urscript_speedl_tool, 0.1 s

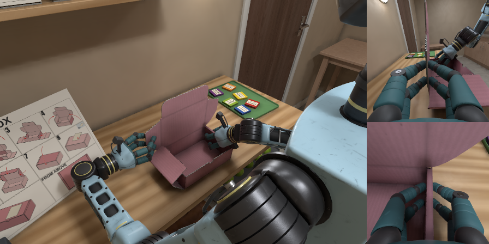R 115 625 705, -45 66 61, 76 -7 64, 6, tips 19 -10 131, 19 13 131, -19 11 131, -19 -16 130. L -100 528 575, 76 0 65, 65 11 -75, 0, tips 19 5 131, 19 -8 131, -19 -6 131, -19 7 130. Base. Camera 659, 0 61 79, 100 -1 0

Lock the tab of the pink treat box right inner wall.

speedl(in_tool([-0.006, 0.000, 0.002, 0.00, 0.00, 0.00]), a=5) # right
rq_move(255) # right
set_thumb([0.000, 0.000, 0.000]) # right
set_index([0.000, 0.000, 0.000]) # right
set_middle([0.000, 0.000, 0.000]) # right
set_ring([0.000, 0.000, 0.000]) # right
speedl(in_tool([0.000, 0.000, 0.000, 0.00, 0.00, 0.00]), a=5) # left
rq_move(255) # left
set_thumb([0.000, 0.000, 0.000]) # left
set_index([0.000, 0.000, 0.000]) # left
set_middle([0.000, 0.000, 0.000]) # left
set_ring([0.000, 0.000, 0.000]) # left
set_base([0.000, 0.000, 0.00])
